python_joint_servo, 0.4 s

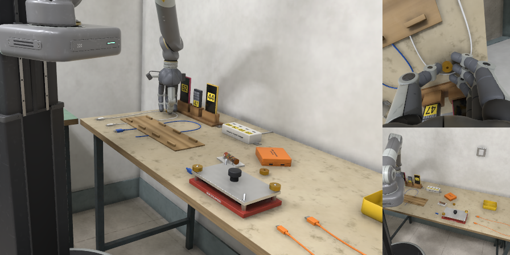R joints -81 67 14 80 -34 42 -35, 56 625 33, 0 0 -100, -63 77 0, 23, tips 0 -22 175, 30 19 177, 0 25 178, -30 19 177. Torso joints 887. Base. Camera 874 -800 458, -42 86 -30, 89 46 5
arm.servo_j([-1.409, 1.174, 0.250, 1.388, -0.587, 0.728, -0.610])
arm.gripper.move(0.023)
arm.move_thumb(0.000, -0.022, 0.175)
arm.move_index(0.030, 0.019, 0.177)
arm.move_middle(0.000, 0.025, 0.178)
arm.move_ring(-0.030, 0.019, 0.177)
torso.move(0.887)
base.move(0.000, 0.000, 0.000)

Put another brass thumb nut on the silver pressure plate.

arm.servo_j([-1.391, 1.062, 0.271, 1.452, -0.585, 0.789, -0.636])
arm.gripper.move(0.008)
arm.move_thumb(0.000, -0.017, 0.174)
arm.move_index(0.030, 0.018, 0.177)
arm.move_middle(0.000, 0.018, 0.176)
arm.move_ring(-0.030, 0.017, 0.177)
